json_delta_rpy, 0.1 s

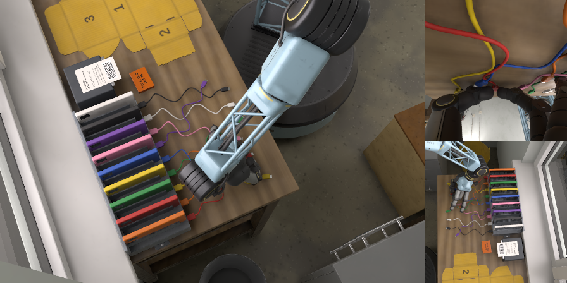R 644 40 749, -58 24 -78, -51 -85 12, 4, tips 0 -16 158, 30 119 162, 0 11 160, -30 104 172. Camera 1074 108 2052, -31 -13 -94, -38 92 0

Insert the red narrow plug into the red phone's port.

{"arm": {"position": {"x": -0.1, "y": 0.0, "z": 2.2}, "grip": 0.00, "ring": {"ring_x": 0.0, "ring_y": -1.0, "ring_z": 0.1}}}
